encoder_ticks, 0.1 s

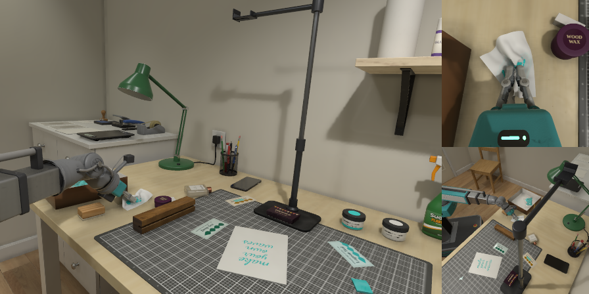R joints 23 61 61 -17 -46 -157, 715 -322 14, 56 -46 -69, -63 -78 1, 3. Torso joints 387. Camera -85 -504 358, 97 -11 -20, -10 -99 6
2306,61,61,1858,1528,258,3,387

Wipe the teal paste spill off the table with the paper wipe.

2306,62,62,1860,1524,257,5,387
